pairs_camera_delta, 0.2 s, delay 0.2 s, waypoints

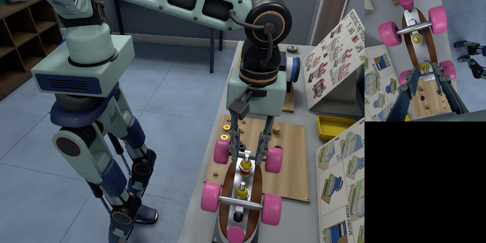R 137 64 602, 4 78 63, -96 -13 24, 36. Base. Camera 684, -4 -78 -63

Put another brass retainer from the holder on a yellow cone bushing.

position x=+1 y=-53 z=+15 grip=+4 | base forward=+0 left=+0 turn_left=+0.0
